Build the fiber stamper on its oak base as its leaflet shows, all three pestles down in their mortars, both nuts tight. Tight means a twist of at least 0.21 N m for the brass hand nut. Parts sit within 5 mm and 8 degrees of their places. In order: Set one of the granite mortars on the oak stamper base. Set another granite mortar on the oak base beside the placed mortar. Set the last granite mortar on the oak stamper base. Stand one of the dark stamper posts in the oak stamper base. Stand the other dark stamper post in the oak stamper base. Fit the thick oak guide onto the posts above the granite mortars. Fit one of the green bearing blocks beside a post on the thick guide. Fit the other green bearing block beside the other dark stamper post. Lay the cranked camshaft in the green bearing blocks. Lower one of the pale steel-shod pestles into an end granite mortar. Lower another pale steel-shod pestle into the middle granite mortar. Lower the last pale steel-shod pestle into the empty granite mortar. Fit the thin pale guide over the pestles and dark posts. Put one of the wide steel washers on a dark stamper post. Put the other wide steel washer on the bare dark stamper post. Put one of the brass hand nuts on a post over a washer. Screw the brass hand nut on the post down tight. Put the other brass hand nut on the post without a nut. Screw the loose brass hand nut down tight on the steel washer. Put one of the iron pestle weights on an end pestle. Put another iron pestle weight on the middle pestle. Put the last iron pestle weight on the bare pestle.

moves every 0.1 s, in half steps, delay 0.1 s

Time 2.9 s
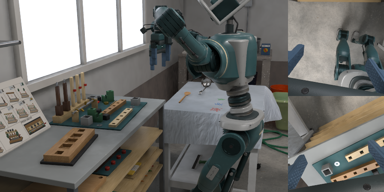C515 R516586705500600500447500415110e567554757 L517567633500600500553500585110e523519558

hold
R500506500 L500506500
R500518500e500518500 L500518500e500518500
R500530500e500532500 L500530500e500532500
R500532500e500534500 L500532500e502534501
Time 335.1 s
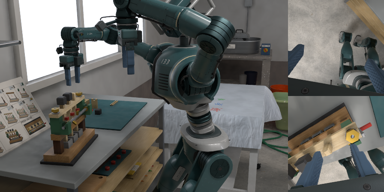C515 R419588624499600500552500585050e459539688 L486554516500600500481500598110e548524482

R510534604501540498500
R511540603501540498500
R511544598500540500500
R509546597500540500500
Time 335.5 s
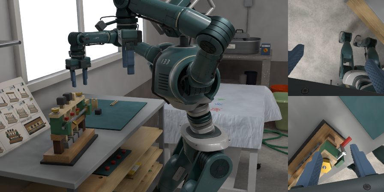C515 R422596646499600500576500565050e468546706 L486554516500600500481500598110e548524482

R509546597501538498500e548528562
R510546600501538498500
R509546597500538500500
R511546598500538500500
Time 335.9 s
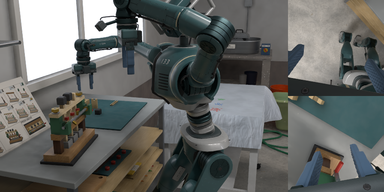C515 R424605665500600500590500544050e476551716 L486554516500600500481500598110e548524482

R511546598502538501500
R511546598503538499500
R509546597500538500500
R508546599500538500500
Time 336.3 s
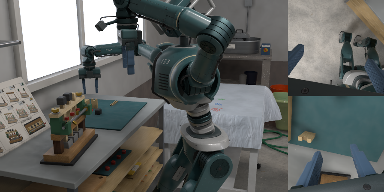C515 R426615686500600501599500517050e488560726 L486554516500600500481500598110e548524482

R508546599500538500500
R509552594500538500500
R509562586500534500500
R508564564503526499500
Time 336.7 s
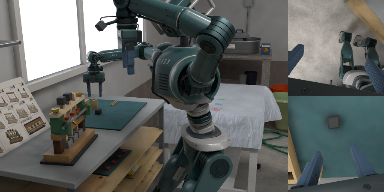C515 R428626707500600500599500488050e499567731 L486554516500600500481500598110e548524482

R504560534503514499500
R502544513
R501522503
R500504500
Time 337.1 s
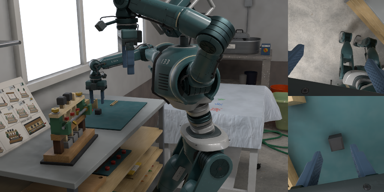C515 R429637714500600501598500479050e501569732 L486554516500600500481500598110e548524482

hold
hold
R499520497499502502500
R499540497
R501552498
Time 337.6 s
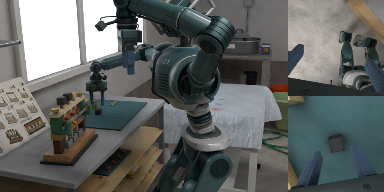C515 R429641714499600501598501478050e500569732 L487554516500600500481500598110e548524482

R500550500
R500538500
R500524500
hold
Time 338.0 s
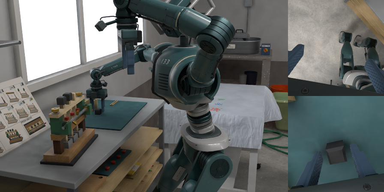C515 R429650714499600500598501478050e498569731 L486554516500600500481500598110e548524482

hold
R500500500
R500500500499500502468
hold
hold
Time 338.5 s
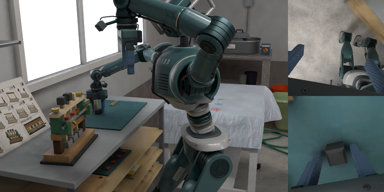C515 R429650714499600500598501478050e498570731 L486554516500600500481500598110e548524482

hold
hold
hold
hold
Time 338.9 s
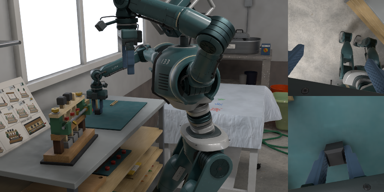C515 R429650714499600500598501478029e499570731 L486554516500600500481500598110e548524482

hold
R499470493500496500500
R498440483500492500500
R496426459500482500500
R496426434501470498500
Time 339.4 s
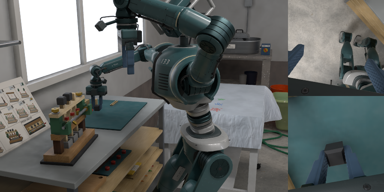C515 R429642711499600500598501483029e500569731 L486553516500600500481500598110e548524482

R492430417501462498500
R490436412500460500500
R492436408500460500500e459468479
R492436408500460500500e454466476
